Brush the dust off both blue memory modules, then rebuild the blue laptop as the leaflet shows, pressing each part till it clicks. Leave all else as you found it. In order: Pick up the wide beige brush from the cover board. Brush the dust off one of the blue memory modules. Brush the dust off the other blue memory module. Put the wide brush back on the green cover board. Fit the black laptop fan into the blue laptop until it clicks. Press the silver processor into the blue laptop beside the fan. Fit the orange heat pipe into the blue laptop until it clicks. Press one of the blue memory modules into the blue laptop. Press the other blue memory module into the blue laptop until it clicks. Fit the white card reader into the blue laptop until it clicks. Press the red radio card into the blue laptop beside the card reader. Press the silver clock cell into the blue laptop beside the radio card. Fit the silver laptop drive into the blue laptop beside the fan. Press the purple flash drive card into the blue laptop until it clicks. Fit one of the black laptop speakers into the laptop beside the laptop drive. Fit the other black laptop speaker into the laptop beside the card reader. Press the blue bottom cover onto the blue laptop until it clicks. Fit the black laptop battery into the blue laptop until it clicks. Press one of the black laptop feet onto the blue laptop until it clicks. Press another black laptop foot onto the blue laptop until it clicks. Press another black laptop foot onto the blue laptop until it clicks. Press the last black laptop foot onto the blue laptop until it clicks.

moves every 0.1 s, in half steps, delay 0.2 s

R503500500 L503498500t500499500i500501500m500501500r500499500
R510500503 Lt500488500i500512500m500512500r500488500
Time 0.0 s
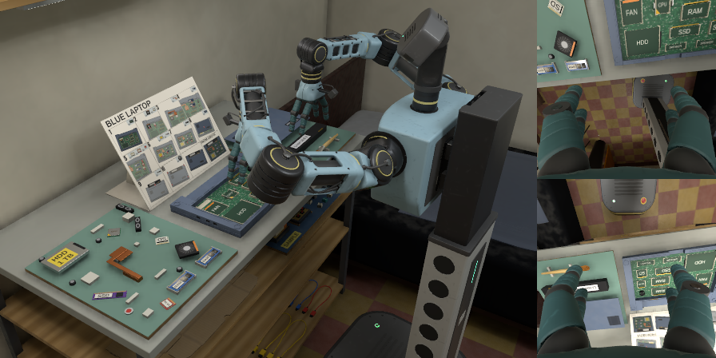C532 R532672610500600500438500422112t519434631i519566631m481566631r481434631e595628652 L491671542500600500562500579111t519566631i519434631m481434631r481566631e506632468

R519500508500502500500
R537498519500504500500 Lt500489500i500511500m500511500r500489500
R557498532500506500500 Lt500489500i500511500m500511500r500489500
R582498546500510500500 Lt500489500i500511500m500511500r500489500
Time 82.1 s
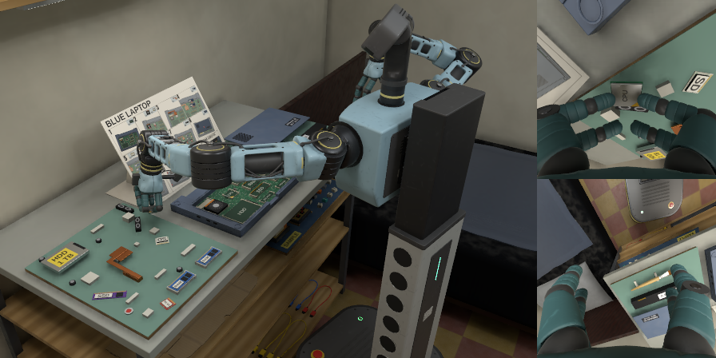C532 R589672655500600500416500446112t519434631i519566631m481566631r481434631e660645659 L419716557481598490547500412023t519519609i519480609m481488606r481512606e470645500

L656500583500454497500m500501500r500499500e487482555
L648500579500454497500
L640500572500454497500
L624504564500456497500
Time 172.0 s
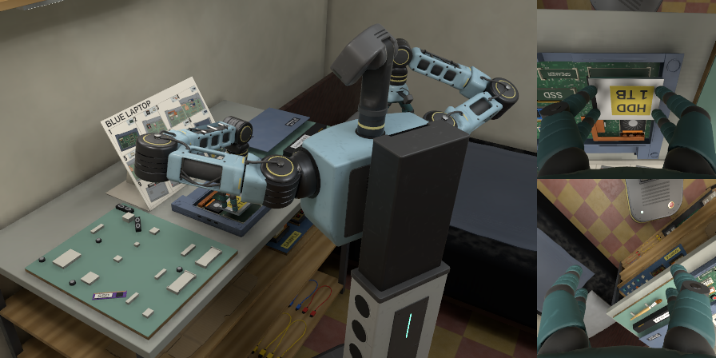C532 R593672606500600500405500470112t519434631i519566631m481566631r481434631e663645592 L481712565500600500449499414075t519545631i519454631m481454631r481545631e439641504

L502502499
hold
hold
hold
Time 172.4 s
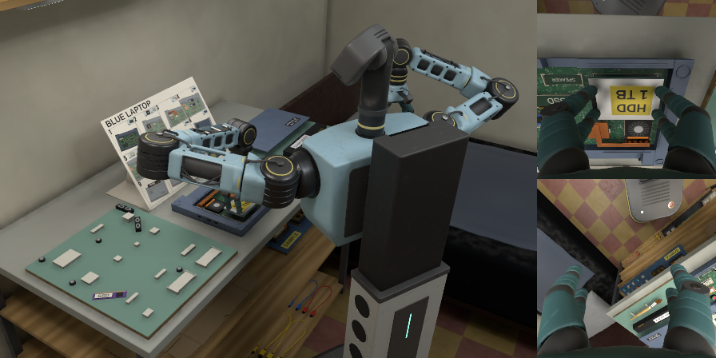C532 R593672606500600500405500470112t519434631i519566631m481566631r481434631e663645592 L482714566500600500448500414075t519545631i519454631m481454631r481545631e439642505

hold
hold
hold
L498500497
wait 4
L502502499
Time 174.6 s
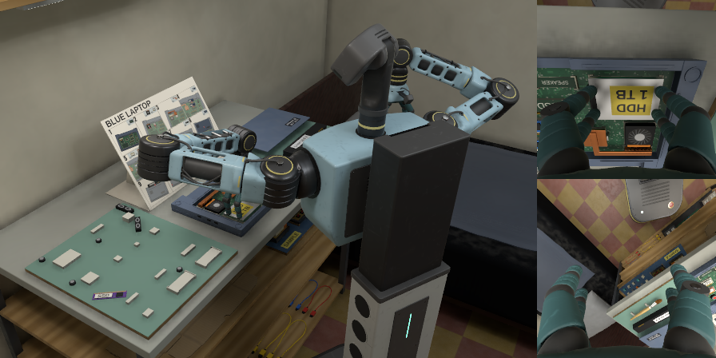C532 R593672606500600500405500470112t519434631i519566631m481566631r481434631e663645592 L481718566499600500449500414075t519545631i519454631m481454631r481545631e439644506

hold
L500522497
L500526497
hold
hold
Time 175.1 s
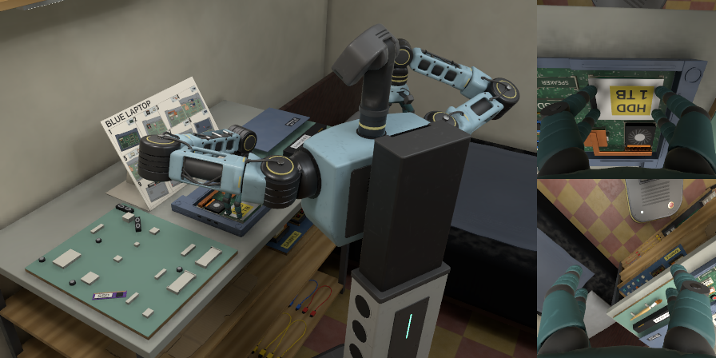C532 R594672606500600500405500470112t519434631i519566631m481566631r481434631e662645592 L482719566499600500449500414075t519545631i519454631m481454631r481545631e439644506

hold
L500516497t500487500i500520499m500519499r500481499e500498503
L500506497t500496500i500507500m500506500r500494500
L500486497t500501500i500499500m500499500r500501500
L500466497t500503500i500496500m500496500r500503500
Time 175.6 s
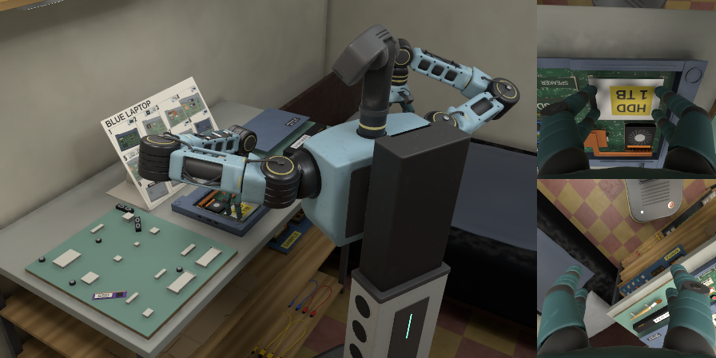C532 R593672606500600500405500470112t519434631i519566631m481566631r481434631e663645592 L482719566500600500449500414075t519545631i519454631m481454631r481545631e439644506

L500448497t500504500r500504500
L502442496t500504500i500498500m500498500
L502456496i500499500m500499500
L500474497
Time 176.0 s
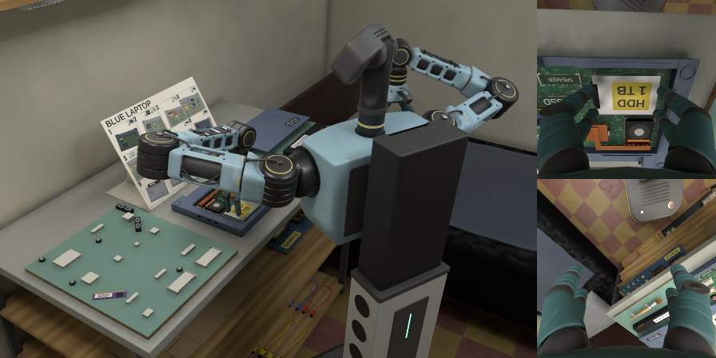C532 R593672606500600500405500470112t519434631i519566631m481566631r481434631e663645592 L482713566500600500449500414081t519549631i519451631m481451631r481548631e439642505

hold
hold
hold
hold
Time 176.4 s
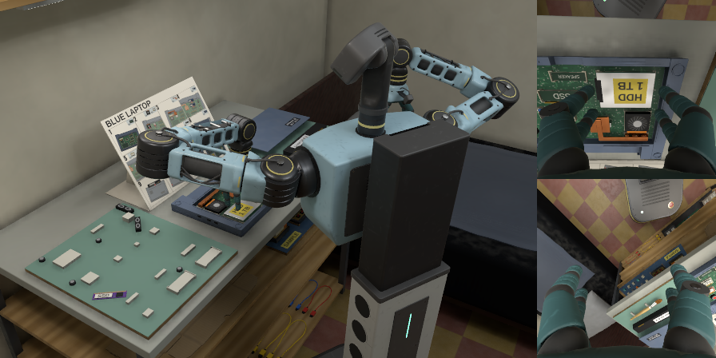C532 R593672606500600500405500470112t519434631i519566631m481566631r481434631e663645592 L482710566500600500449500414082t519550631i519451631m481451631r481549631e439641504

L494500489500498500500t500494500i500506500m500505500r500495499
L483500478500496500500t500488490i500512488m500511488r500488488
L466500458502490499500t500487487i500512488m500512488r500488487
L446500438502486499500t500484483i500516483m500517483r500484483
L425502414500480500500t500488487i500513487m500513487r500487487
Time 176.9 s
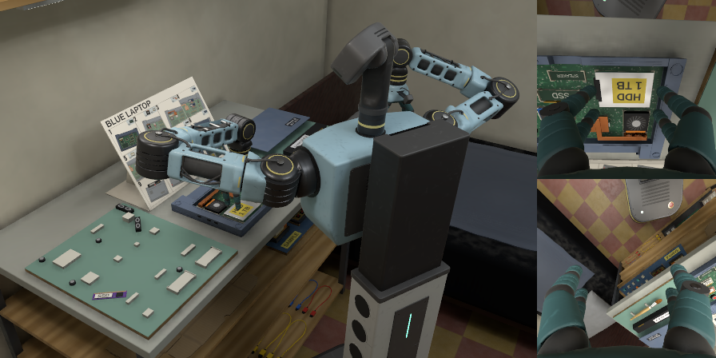C532 R593672606500600500405500470112t519434631i519566631m481566631r481434631e663645592 L480710564500600500451500413061t519538624i519461624m481460624r481539624e438641501

L408502392500476500500t500490491i500510490m500511490r500490490
L394502377498474501500t500492495i500509493m500508493r500491494
L386502366498472501500t500492498i500508496m500508496r500492497
L382502361498472501500t500497499i500507498m500507498r500497498e572572320
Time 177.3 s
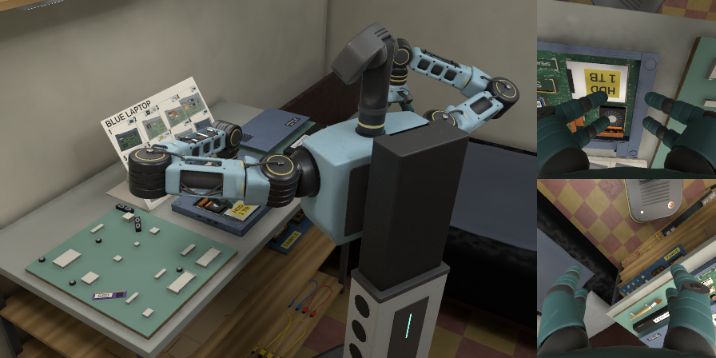C532 R593672606500600500405500470112t519434631i519566631m481566631r481434631e663645592 L469710552501600501459501409036t519526611i519473612m481473612r481527611e438647479

L380502358498472501500t500496499i500505499m500504499r500495499
L380504358498470501500i500503498m500503498r500496498
L381504357498470501500t500494497i500506496m500506496r500492496
L381504357497470502500t500498499i500503498m500504498r500497498e593548407
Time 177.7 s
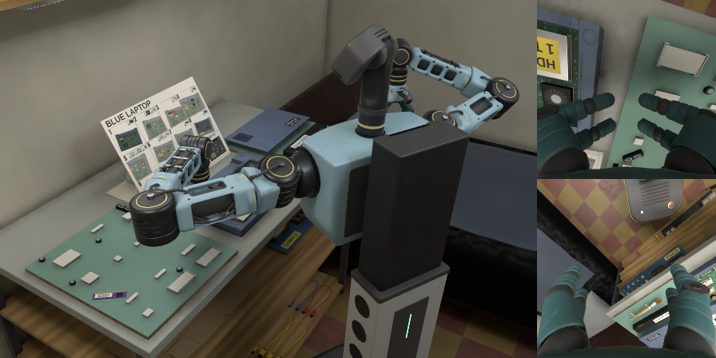C532 R593672606500600500405500470112t519434631i519566631m481566631r481434631e663645592 L449710530501600502474502403022t519519609i519481609m481480609r481520609e450657452

L380502355497470502500t500501501i500500501m500500501r500501501e583534427
L378502356497470502500e569530448
L380502358497472502500i500498502r500502502e554518462
L383504363498472501500e539510473
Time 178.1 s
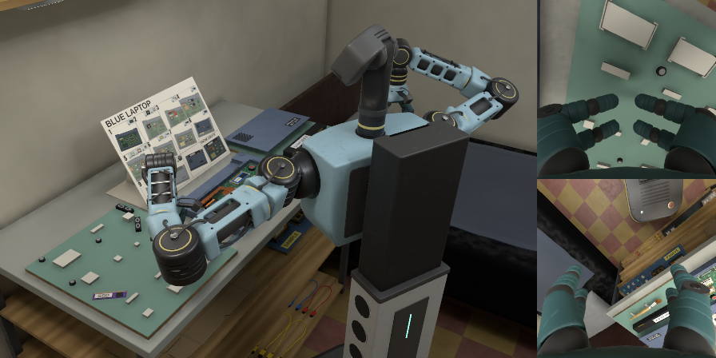C532 R593672606500600500405500470112t519434631i519566631m481566631r481434631e662645592 L431711509501600502489502401019t519518609i519483608m481483608r481518608e463664440

L391506369498472501500e525504483
L405516384498474501500e514504492
L418524402497478502500
L439538426497482502500
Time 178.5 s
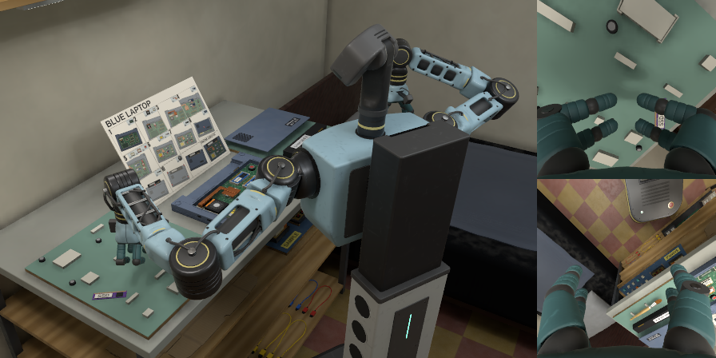C532 R593672606500600500405500470112t519434631i519566631m481566631r481434631e662645592 L414712489501600502504502400020t519519609i519482609m481482609r481519609e468665436

L456546448
L474544469
L485536484500496503500
L494522492
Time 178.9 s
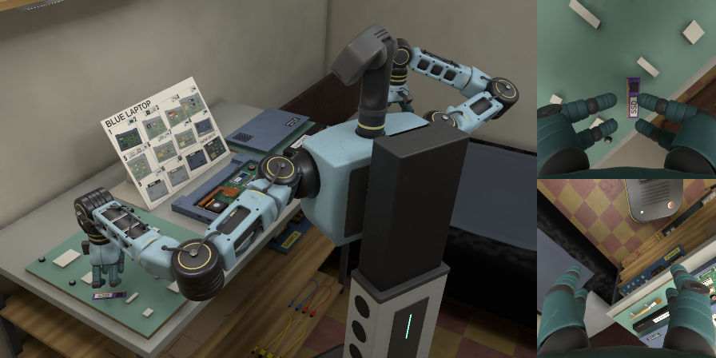C532 R593672606500600500405500470112t519434631i519566631m481566631r481434631e663645592 L406717480501600501511501401020t519519609i519482609m481482609r481519609e468665436

hold
L502504499
hold
hold
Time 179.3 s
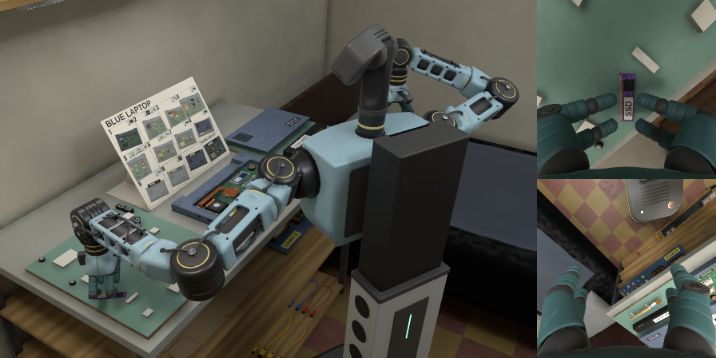C532 R593672606500600500405500470112t519434631i519566631m481566631r481434631e662645592 L405721479500600501512501401020t519519609i519482609m481482609r481519609e468665436

hold
hold
hold
L503498500
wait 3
L502506499
L502512499
L502522499
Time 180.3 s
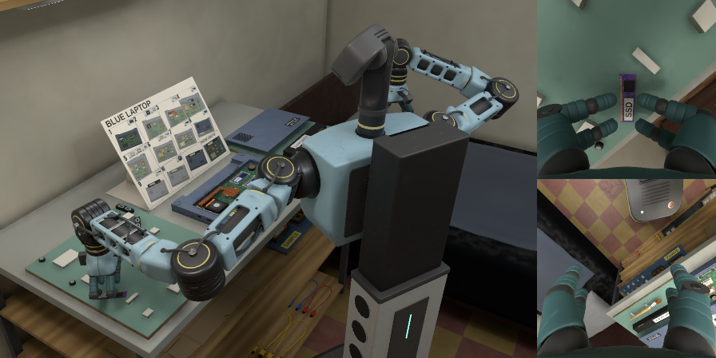C532 R593672606500600500405500470112t519434631i519566631m481566631r481434631e662645592 L405721479500600501512501401020t519519609i519482609m481482609r481519609e468665436

L502526499497500500500
L502526499
L502520499e501510502
L502512499500500500500e503510500
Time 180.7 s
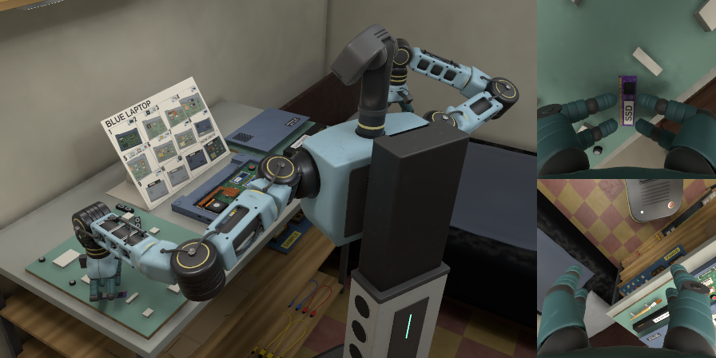C532 R593672606500600500405500470112t519434631i519566631m481566631r481434631e662645592 L405724479500600500512500401020t519519609i519482609m481482609r481519609e468665436

Le503510500
hold
hold
hold
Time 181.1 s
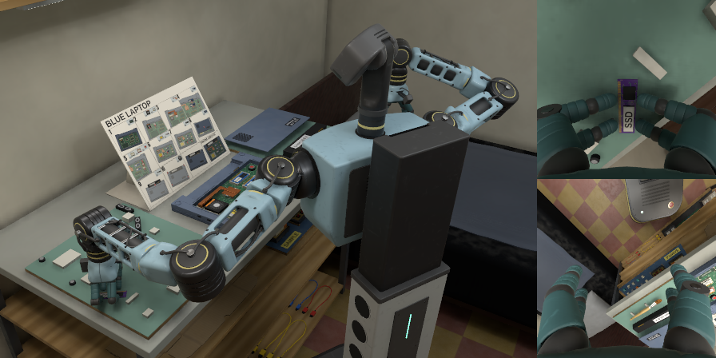C532 R593672606500600500405500470112t519434631i519566631m481566631r481434631e662645592 L405726479500600500512500401020t519519609i519482609m481482609r481519609e468666436

Lt500495500i500505500m500505500r500495500
hold
Lt500495500i500505500r500495500
Lt500499500i500501500m500501500r500499500
Lt500498498i500503498m500502498r500498498
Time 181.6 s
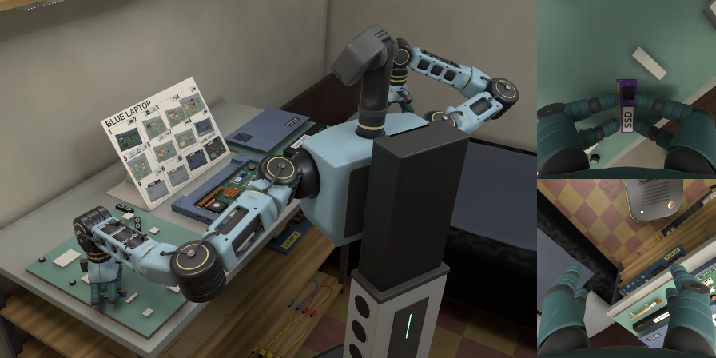C532 R593672606500600500405500470112t519434631i519566631m481566631r481434631e662645592 L405726479500600500512500401012t519514609i519486609m481486609r481514609e468666436

Lt500497498i500505497m500505497r500495497
Lt500496498i500506497r500494497
Lt500496498i500506497m500506497
Li500507496r500493496
Lt500495497m500507496
Li500508495m500508495r500492495
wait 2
L502490499
L504478502
L511460514500498500500
L526450531500496500500
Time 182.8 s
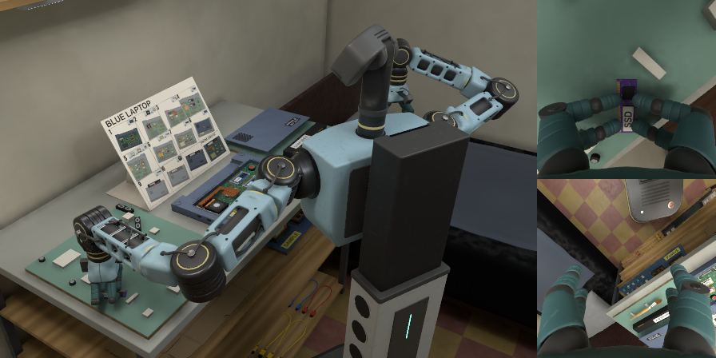C532 R593672606500600500405500470112t519434631i519566631m481566631r481434631e662645592 L405725479500600500512500401011t519514609i519486609m481486608r481514609e468666436

L549452561500490500500
L570462590500486500500e494500505
L589476614500480500500e484502512
L599486628500476500500e475500517
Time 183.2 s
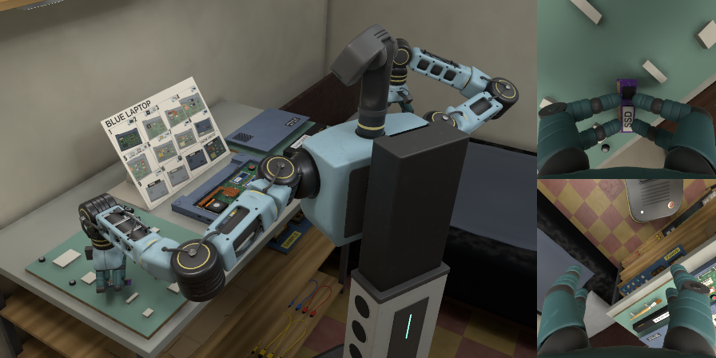C532 R593672606500600500405500470112t519434631i519566631m481566631r481434631e662645592 L412718488500600500517500401011t519514609i519486609m481486608r481514609e468665436

L607494635502472499500e462494526
L609498638502468499500e447490540
L611498639502466499500
L611498639502466499500
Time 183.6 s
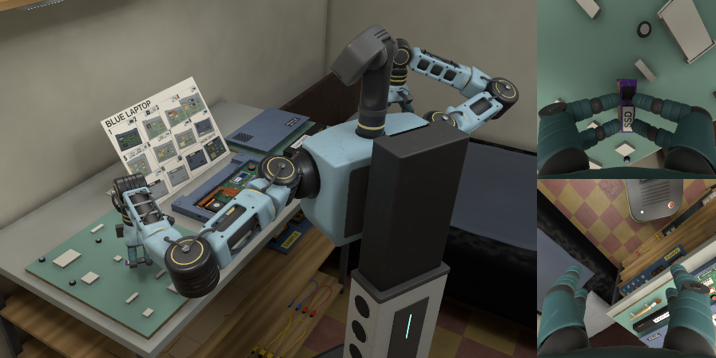C532 R593672606500600500405500470112t519434631i519566631m481566631r481434631e662645592 L425717506499600499529499404011t519514609i519486609m481486608r481514609e463665440

L612500638503466498500
L612500638503466498500
L612500638503466498500
L612500638503466498500
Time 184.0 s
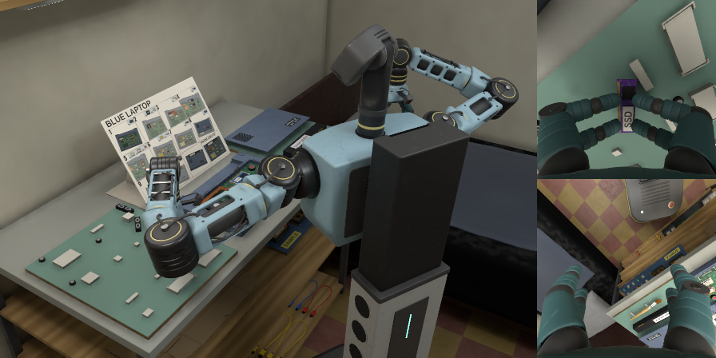C532 R593672606500600500405500470112t519434631i519566631m481566631r481434631e662645592 L443717529499600499548500412011t519514609i519486609m481486608r481514609e451659451

L612500638502466499500e431422668
L614500637502466499500
L612500638502464499500
L612500638503464498500
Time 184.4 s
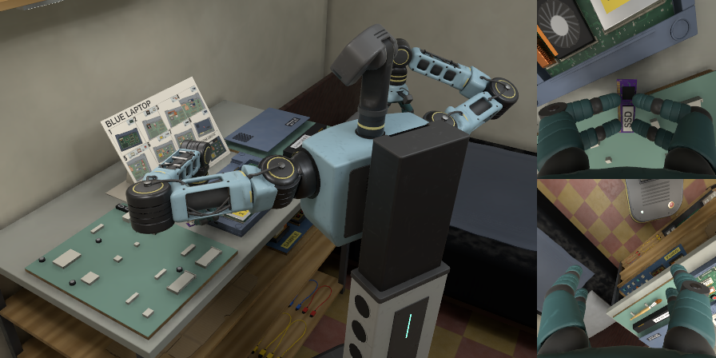C532 R593672606500600500405500470112t519434631i519566631m481566631r481434631e662645592 L457717548499600499560500420011t519514609i519486609m481486608r481514609e439648475

L612500638503464498500
L611500637503466498500e530468683
L606500630503468498500e544476667
L600500622503470498500
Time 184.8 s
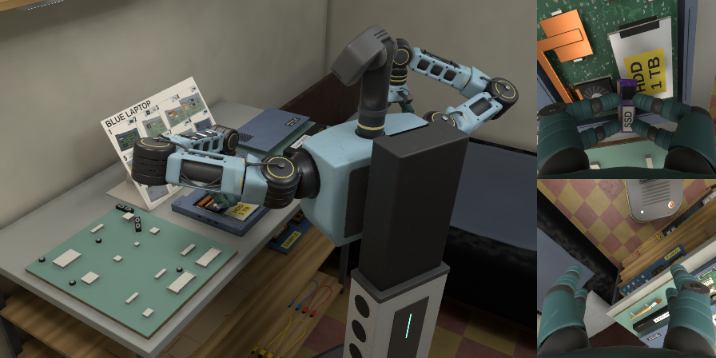C532 R593672606500600500405500470112t519434631i519566631m481566631r481434631e662646592 L473717568499600498574499433011t519514609i519486609m481486608r481514609e439640504

L589502608503472498500
L578506594504476499500
L564510577504482499500
L550516563
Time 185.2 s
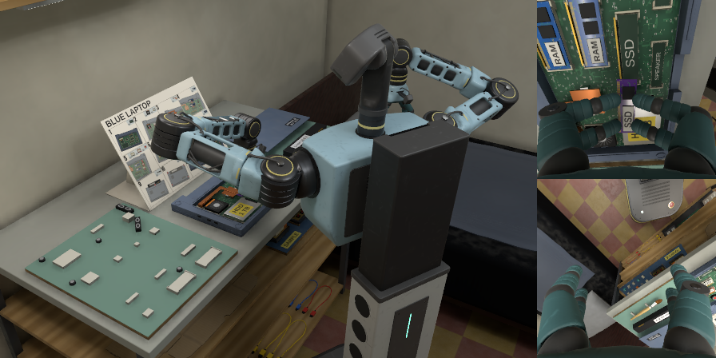C532 R593672606500600500405500470112t519434631i519566631m481566631r481434631e663645592 L487717585500600499583499445011t519514609i519486609m481486608r481514609e447639525

L534518542502494499500
L519520526
L508516511
hold
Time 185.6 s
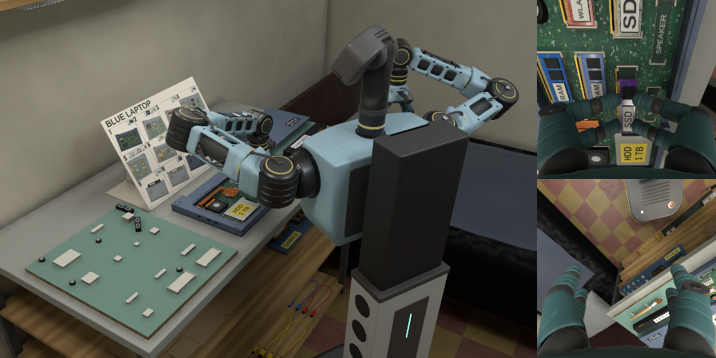C532 R593672606500600500405500470112t519434631i519566631m481566631r481434631e663645592 L494720594500600499586499449011t519514609i519486609m481486608r481514609e453641534

L500504500503500500500
hold
hold
hold
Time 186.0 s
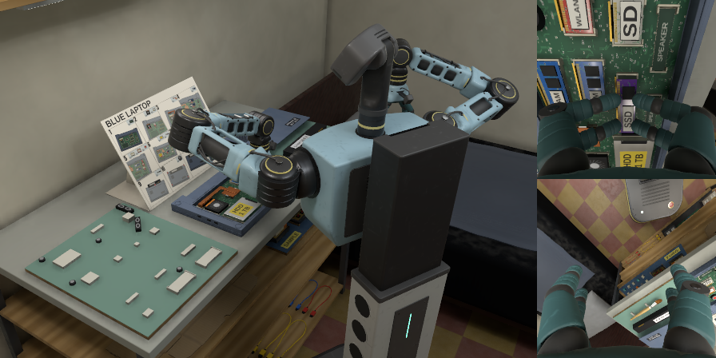C532 R593672606500600500405500470112t519434631i519566631m481566631r481434631e663645592 L494721594500600500586500449011t519514609i519486609m481486608r481514609e453641535

hold
L500498497
hold
L500504497
L500508497
L500514497
L500514497
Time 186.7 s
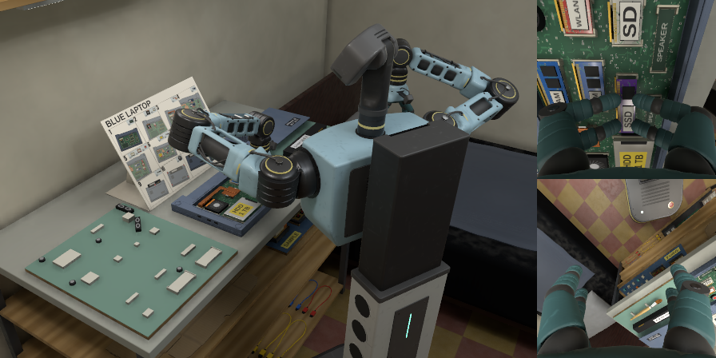C532 R593672606500600500405500470112t519434631i519566631m481566631r481434631e663645592 L494722594500600500586500449011t519514609i519486609m481486608r481514609e453642535

L500516497
L500516497
L499516498e505502506
hold
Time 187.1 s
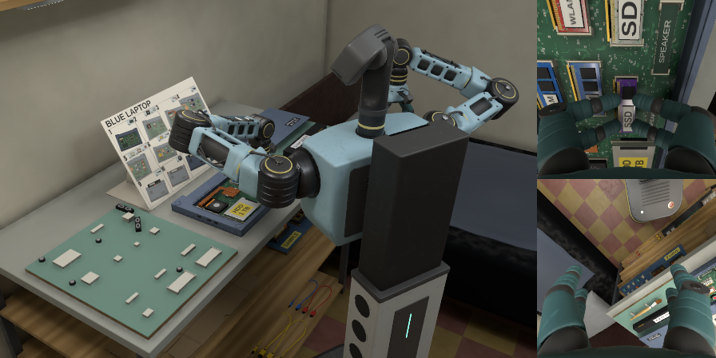C532 R593672606500600500405500470112t519434631i519566631m481566631r481434631e663645592 L494724594500600500586500449011t519514609i519486609m481486608r481514609e453643535

L499510498
hold
hold
L500496497r500493496
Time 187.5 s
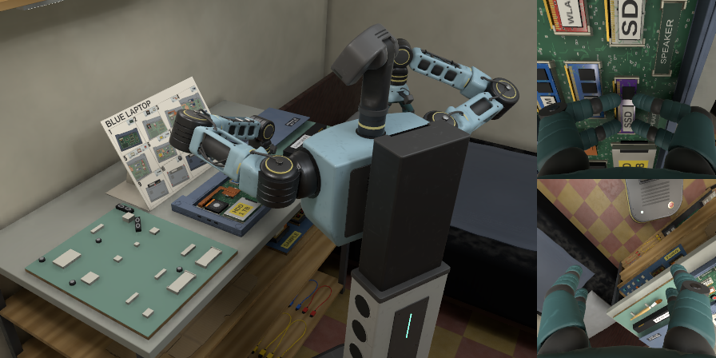C532 R593672606500600500405500470112t519434631i519566631m481566631r481434631e663645592 L494724594500600500586500449011t519514609i519486609m481486608r481514608e453642536

L496484495t500498499i500504498m500503498r500497498
L483464488500496500500t500501500i500499500m500499500r500501500
L463444478500494500500t500503500i500497500m500497500r500503500
L427442457500486500500i500496500
L394456440500478500500t500503500
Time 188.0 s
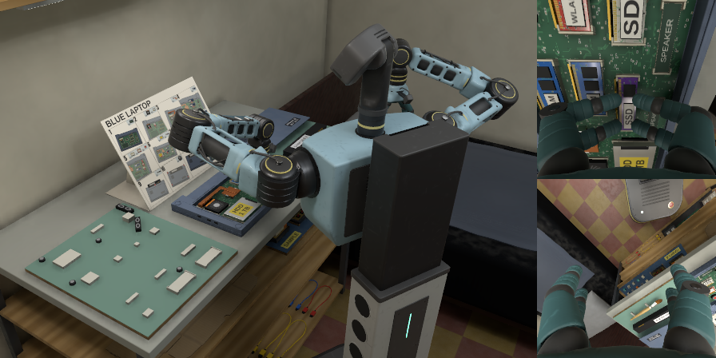C532 R593672606500600500405500470112t519434631i519566631m481566631r481434631e663645592 L492720593500600500587500450014t519515609i519485609m481485608r481515608e452641533

L365476424500470500500i500498500r500502500e441492386
L349488416500462500500m500499500e445500374
L342496411499458498500e453506368
L340498408497456500500e463514368
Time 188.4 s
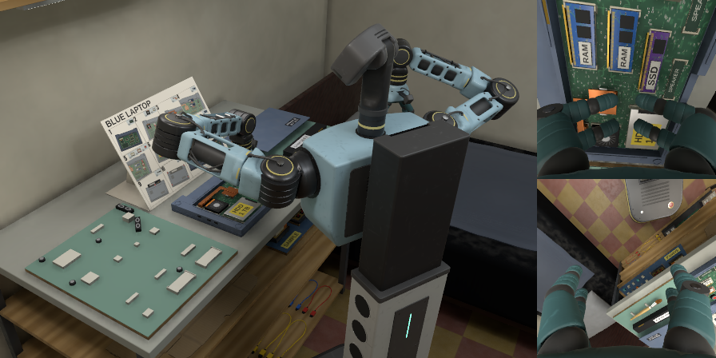C532 R593672606500600500405500470112t519434631i519566631m481566631r481434631e663645592 L472715583500600501593500464018t519517609i519483609m481483609r481517609e443639517

L339500406498456501500e473520372
L338500405498456501500e483524382
L337502408498456501500e491524386
L339502406498456501500e498526404
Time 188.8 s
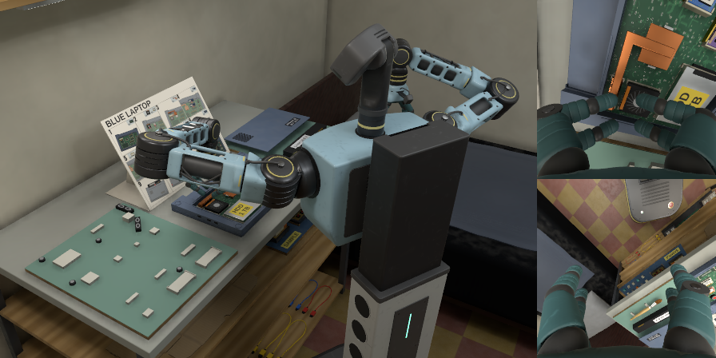C532 R593672606500600500405500470112t519434631i519566631m481566631r481434631e663645592 L448715569501600501599499486018t519517609i519483609m481483609r481518609e438641497

L344502410498456501500e502522420
L353500416498456501500
L369502423497458502500
L385502434498462501500
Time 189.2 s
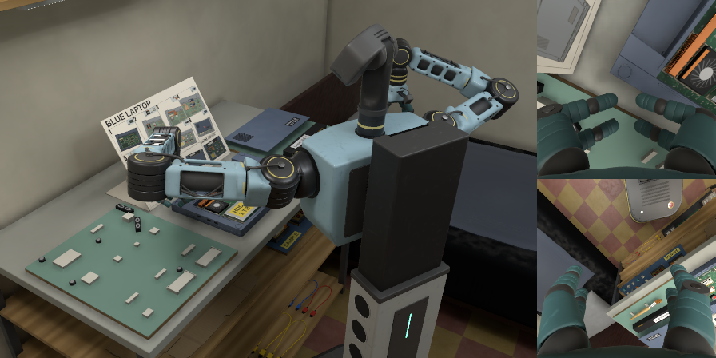C532 R593672606500600500405500470112t519434631i519566631m481566631r481434631e663645592 L427716558501600501600499506018t519517609i519483609m481483609r481518609e438645484

L405506444498470501500
L422510454498478501500
L446514468500486503500
L467516480
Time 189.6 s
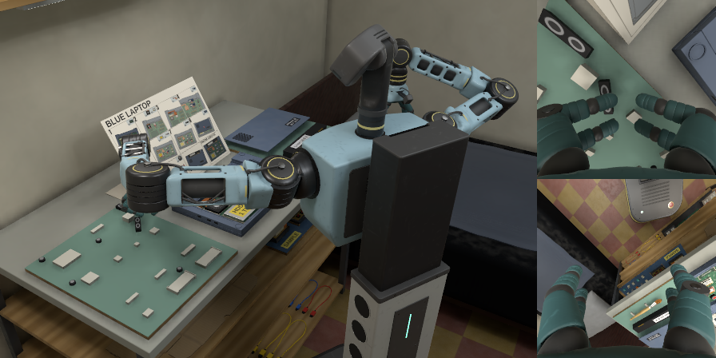C532 R593672606500600500405500470112t519434631i519566631m481566631r481434631e663646592 L410717548501600500597499524018t519517609i519483609m481483609r481518609e438647479

L484512489
hold
hold
L500500497
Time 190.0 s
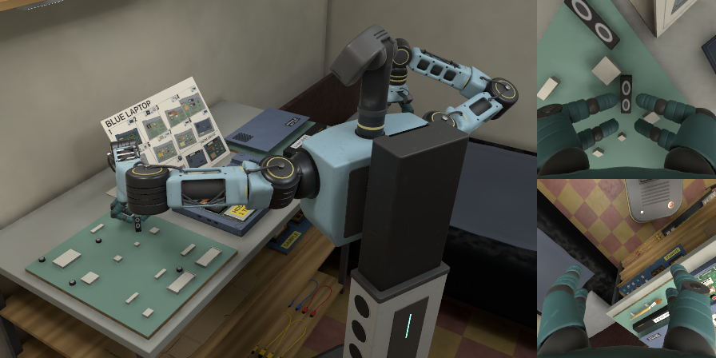C532 R593672606500600500405500470112t519434631i519566631m481566631r481434631e662646592 L407718547501600500596499526018t519517609i519483609m481483609r481518609e438648479

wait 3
L503506500
L503514500t500498499i500503499m500503499r500497499
L501522502t500500501i500500501m500500501r500500501
L503528500498500501500t500498500i500503499m500503499r500497499
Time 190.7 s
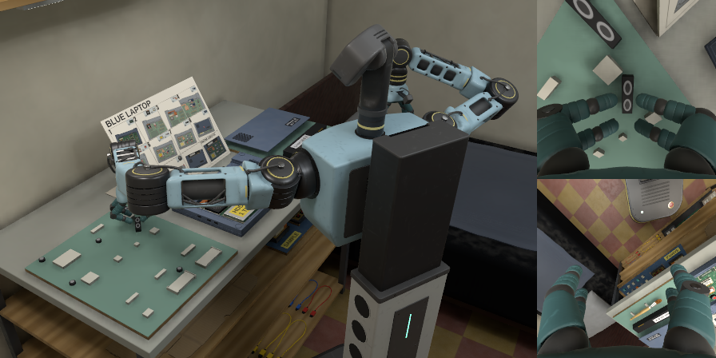C532 R593672606500600500405500470112t519434631i519566631m481566631r481434631e662646592 L407719547500600500596500526018t519517609i519483609m481483609r481518609e438648479

L503526500t500500501i500500501m500500501r500500501
L503522500
hold
hold
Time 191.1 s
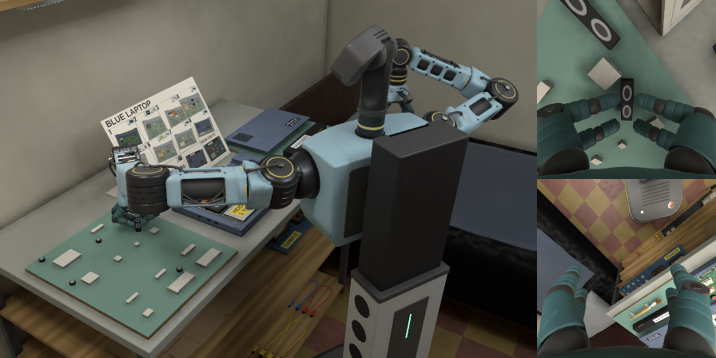C532 R593672606500600500405500470112t519434631i519566631m481566631r481434631e662646592 L407723547500600499596500526015t519516609i519484609m481485609r481516609e438648480

hold
hold
Lt500495500i500505500m500505500r500495500
hold
Lt500495500i500505500m500505500r500495500
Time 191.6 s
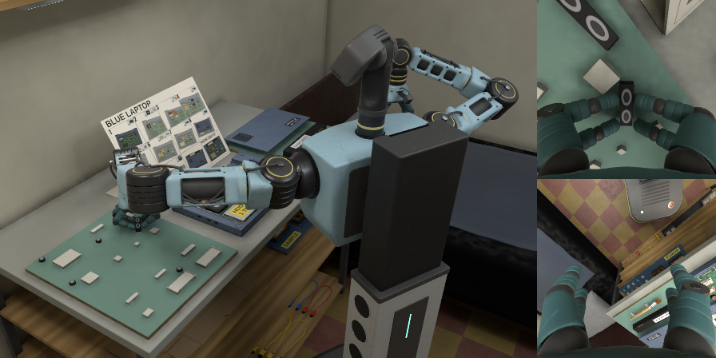C532 R593672606500600500405500470112t519434631i519566631m481566631r481434631e662646592 L407724547500600499596500526015t519516609i519485609m481485609r481516609e438648480

Lt500499500i500501500m500501500r500499500
Lt500498498i500503497m500503497r500497497
Lt500498497i500505496m500504496r500496496
Lt500497498m500505497r500495497
Li500504498
Lt500497499i500504498
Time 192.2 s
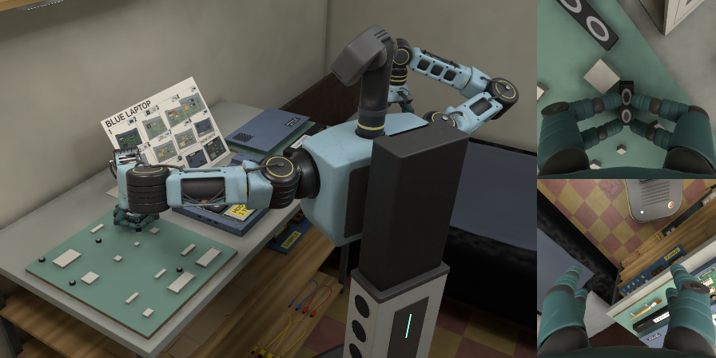C532 R593672606500600500405500470112t519434631i519566631m481566631r481434631e662646592 L407724547500600499596500526006t519511608i519489608m481489608r481511608e438648480

Li500505497m500505497r500495497
Lt500496498i500506497m500506497
Li500506496m500507496r500494496
hold
L500500497t500495497i500508495m500508495r500493495
L500490497
L504476499
L520458507500504500500
L545448516500508500500
L583452533500516500500
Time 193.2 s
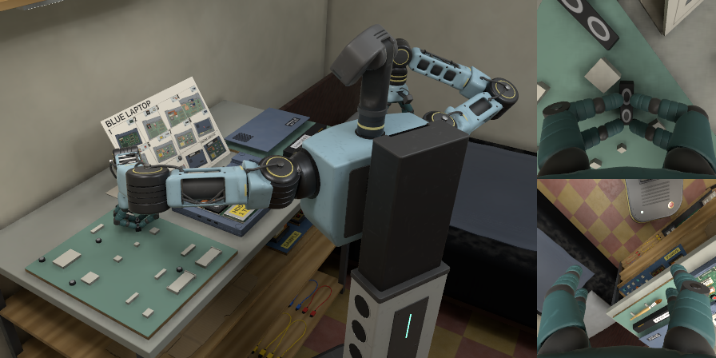C532 R593672606500600500405500470112t519434631i519566631m481566631r481434631e662646592 L408722547500600499596500526006t519511608i519489609m481489609r481511608e438648479

L615462546500524500500
L643478557500532500500
L660488562500538500500
L670496565500542497500
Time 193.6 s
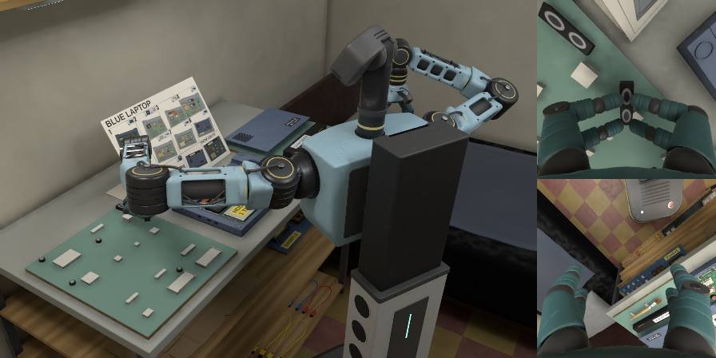C532 R593672606500600500405500470112t519434631i519566631m481566631r481434631e662646592 L422715553499600500599501516006t519511608i519489609m481489609r481511608e438647480

L674498567500544497500e495476576
L675500568500544497500
L675500566500542497500
L675500566500542497500
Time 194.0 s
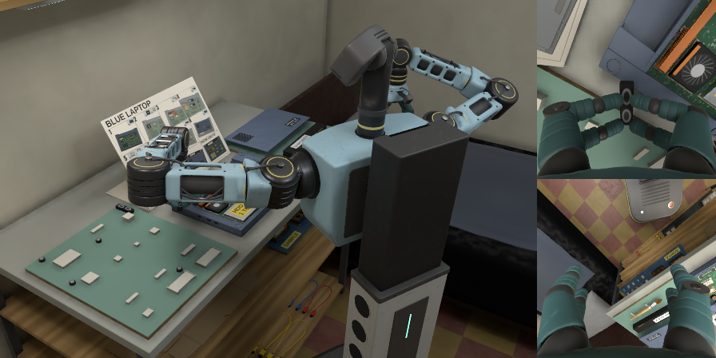C532 R593672606500600500405500470112t519434631i519566631m481566631r481434631e662645592 L443715562499600500600501497006t519511608i519489609m481489609r481511608e437644489

L674502564500542497500e520476626
L668502563500544497500
L657502559500544497500
L641504554500542497500
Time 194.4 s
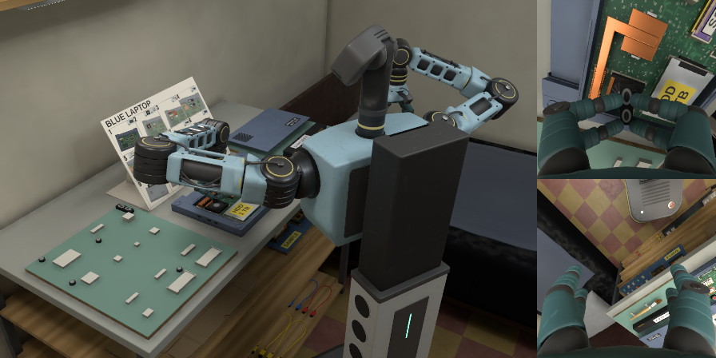C532 R593672606500600500405500470112t519434631i519566631m481566631r481434631e662645592 L472715574499600499596501473006t519511608i519489609m481489609r481511608e440641508

L625506546500536497500
L602510538500530497500
L583514530500522497500
L556520521e530504550
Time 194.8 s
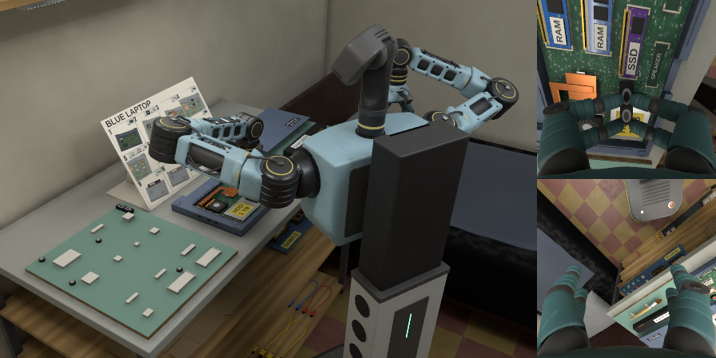C532 R593672606500600500405500470112t519434631i519566631m481566631r481434631e663645592 L490716581499600499590501456006t519511608i519489609m481489609r481511608e446640524

L534520512e519506531
L516516505
hold
hold
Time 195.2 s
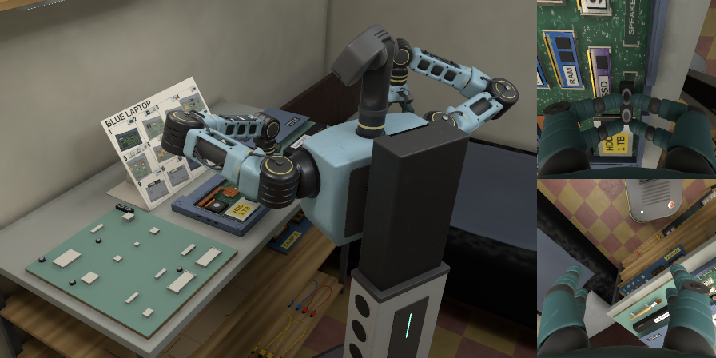C532 R593672606500600500405500470112t519434631i519566631m481566631r481434631e663645592 L499718584500600499586500449006t519511608i519489609m481489609r481511608e450641531

hold
hold
hold
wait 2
L499500496
